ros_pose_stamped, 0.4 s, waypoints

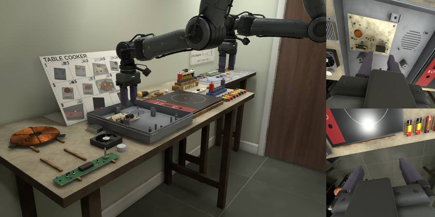R 261 -239 1001, 0 0 -100, 0 -100 0, 94. L 489 188 889, 0 -1 -100, 0 -100 1, 40. Base. Camera -253 939 1195, 57 -76 -30, -80 -61 2
right_pose: {position: {x: 0.2611, y: -0.2393, z: 1.0008}, orientation: {x: 1.000, y: 0.000, z: 0.000, w: 0.000}}
right_gripper: {position: 0.0940}
left_pose: {position: {x: 0.4893, y: 0.1882, z: 0.8893}, orientation: {x: 1.000, y: -0.001, z: -0.001, w: 0.005}}
left_gripper: {position: 0.0403}
base: {forward: 0.0000, left: 0.0000, turn_left: 0.000}

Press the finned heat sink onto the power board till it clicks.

right_pose: {position: {x: 0.2612, y: -0.2391, z: 1.0008}, orientation: {x: 1.000, y: 0.000, z: 0.000, w: 0.000}}
left_pose: {position: {x: 0.4893, y: 0.1882, z: 0.8973}, orientation: {x: 1.000, y: -0.001, z: -0.002, w: 0.005}}
